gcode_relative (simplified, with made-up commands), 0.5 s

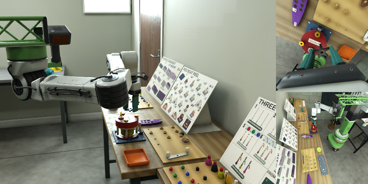R 744 25 161, 0 0 -100, 46 -89 1, 51. Base. Camera 372 -1070 564, 34 90 -27, 94 -35 -1

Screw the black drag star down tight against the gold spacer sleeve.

G91 G1 X-29.7 Y33.9 Z-8.6 A-0.1 B0.0 C25.8 S41.1
